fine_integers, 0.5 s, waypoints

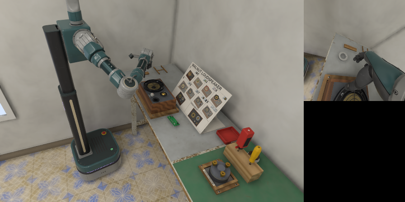R 437 -140 161, 0 0 -100, 47 88 0, 83, tips 15 -2 124, 24 95 125, 7 95 126, -10 40 66, -21 39 59. Base. Camera -160 -1270 898, 40 68 -62, 87 -49 3
43664,-13972,16050,-7627,-30416,-43,8253,1501,-214,12449,2357,9531,12541,663,9547,12553,-988,4025,6627,-2097,3901,5931,0,0,0

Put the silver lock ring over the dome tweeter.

45581,-5688,14243,-14921,-27610,24,8277,1513,-237,12451,2361,9537,12538,661,9585,12552,-993,4030,6648,-2141,3896,5901,-8,-6,1
